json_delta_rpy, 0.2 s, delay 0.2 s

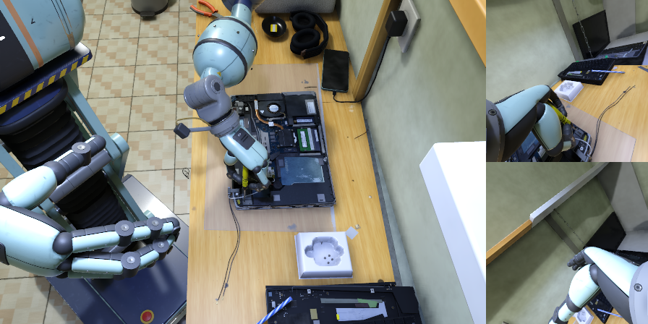R 506 -37 492, 7 94 -32, 99 -10 -8, 96, tips 15 -12 123, 21 106 124, 4 106 125, -13 107 122. L 432 221 76, 14 -14 -98, -97 -20 -11, 6, tips 17 -31 106, 18 -62 108, 6 -43 74, -10 -40 66. Camera 707 -103 814, -36 41 -84, 74 67 1

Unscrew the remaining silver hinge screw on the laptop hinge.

{"left": {"position": {"x": 3.1, "y": 0.0, "z": -0.4}, "rotation": {"roll": 0.0, "pitch": -0.1, "yaw": -13.9}, "grip": 0.06}}
